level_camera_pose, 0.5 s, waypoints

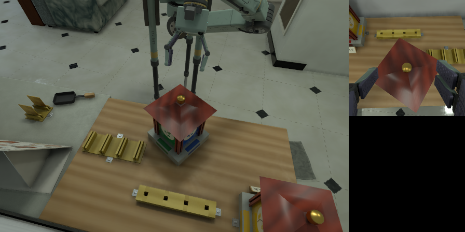R 39 348 461, -13 83 -54, -97 0 24, 91. Base. Camera 724, 2 79 61, 100 -2 0
R510587365487583446403500524091 B500500500

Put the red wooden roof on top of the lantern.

R510582367486583446403500524120
